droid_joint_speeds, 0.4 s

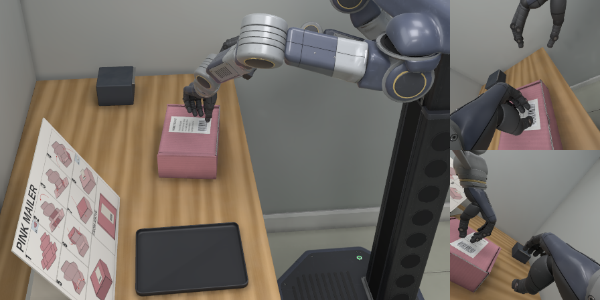R joints 15 -39 12 138 37 -31 -30, 368 -281 187, 57 -8 -82, 81 -11 57, 65, tips 15 7 125, 21 86 126, 4 87 125, -12 87 122, -27 89 109. L joints -5 101 -134 75 -31 17 141, 461 -142 122, -1 -3 -100, -21 98 -3, 13, tips 15 -33 124, 21 -61 125, 4 -61 125, -13 -61 122, -27 -63 109. Torso joints 623. Base. Camera 558 1268 1080, -8 -79 -61, -99 10 1

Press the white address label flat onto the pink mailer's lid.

[0.00, 0.00, -0.01, 0.00, 0.00, 0.01, 0.00, 0.32, 0.000, 0.000, 0.000, 0.000, 0.000, 0.000, 0.000, 0.000, 0.000, 0.000, 0.000, 0.000, 0.000, 0.000, 0.000, 0.11, 0.15, 0.02, 0.16, 0.04, -0.03, 0.04, 0.57, 0.000, 0.046, 0.000, 0.000, -0.043, 0.001, 0.000, -0.035, 0.000, 0.000, -0.041, 0.000, 0.000, -0.033, 0.002, 0.000, 0.000, 0.000, 0.000]
